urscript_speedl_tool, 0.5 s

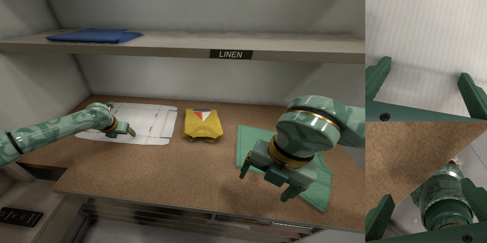R 206 360 174, 0 100 0, 81 0 -58, 90. L -283 482 482, 5 88 47, 99 0 -10, 90. Base. Head 6 40. Camera 501, 0 65 76, 100 0 0

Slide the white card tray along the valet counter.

speedl(in_tool([0.000, 0.000, 0.000, 0.00, 0.00, 0.00]), a=5) # right
rq_move(46) # right
speedl(in_tool([-0.098, 0.006, -0.049, 0.01, 0.02, -0.01]), a=5) # left
rq_move(45) # left
set_base([0.000, 0.000, 0.000])
set_head([0.00, 0.00])
